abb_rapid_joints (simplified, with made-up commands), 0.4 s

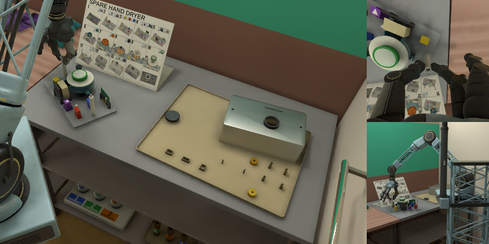R joints -42 43 31 99 -26 44 -35, 350 632 967, -3 4 -100, -50 87 5, 10, tips 0 -18 175, 30 95 176, 0 16 177, -30 98 176. Torso joints 551. Base. Camera 196 -561 1823, 37 59 -72, 89 -44 9
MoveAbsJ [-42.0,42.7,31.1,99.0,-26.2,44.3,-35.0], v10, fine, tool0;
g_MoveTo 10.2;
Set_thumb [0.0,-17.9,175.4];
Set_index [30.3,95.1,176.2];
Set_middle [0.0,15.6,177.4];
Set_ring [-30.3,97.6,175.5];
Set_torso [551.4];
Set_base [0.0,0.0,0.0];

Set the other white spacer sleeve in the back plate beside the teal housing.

MoveAbsJ [-42.5,43.8,30.3,99.4,-27.1,42.6,-34.4], v50, fine, tool0;
g_MoveTo 0.0;
Set_thumb [0.0,-11.4,173.2];
Set_index [30.3,94.1,176.2];
Set_middle [0.0,5.5,173.5];
Set_ring [-30.3,94.5,176.8];
